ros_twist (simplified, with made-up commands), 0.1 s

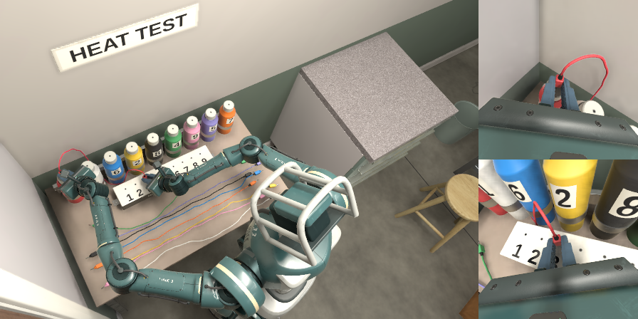R 596 106 76, 73 18 -66, 24 -97 0, 13. L 745 343 220, 84 15 -52, 18 -98 0, 13. Base. Camera 47 435 1545, 21 -41 -89, -71 -69 15

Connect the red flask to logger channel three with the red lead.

right_twist: {linear: {x: 0.001, y: 0.002, z: -0.064}, angular: {x: -0.01, y: 0.09, z: -0.01}}
right_gripper: {position: 0.000}
left_twist: {linear: {x: 0.002, y: 0.001, z: -0.067}, angular: {x: -0.01, y: 0.10, z: 0.00}}
left_gripper: {position: 0.000}
cmd_vel: {linear: {x: 0.000, y: 0.000}, angular: {z: 0.00}}
